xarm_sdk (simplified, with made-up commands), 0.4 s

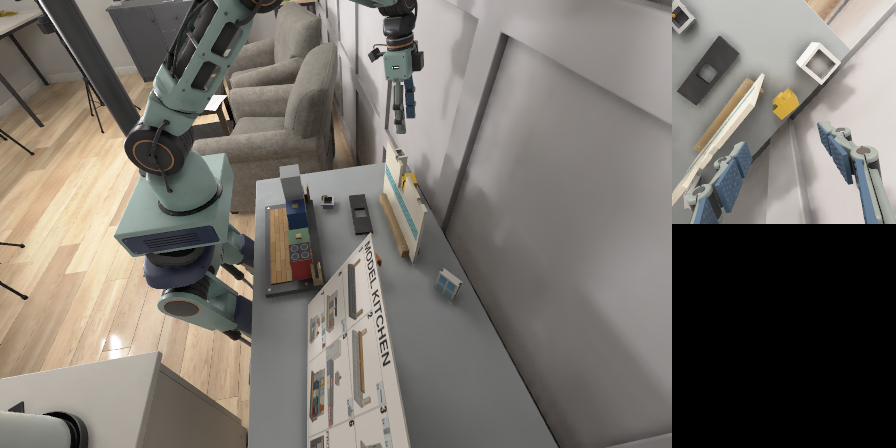R 611 147 266, 15 -11 -98, 58 82 -1, 80. Base. Camera 314 -602 698, 7 68 -73, 99 -16 -5
arm.set_servo_cartesian([611.0, 147.4, 265.9, -179.7, 11.0, 144.9])
arm.set_gripper_position(491)
base.move(0.0, 0.0, 0.0)

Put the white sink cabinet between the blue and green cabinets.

arm.set_servo_cartesian([614.8, 207.3, 225.6, -180.2, 17.4, 161.8])
base.move(-0.1, 0.1, 0.0)
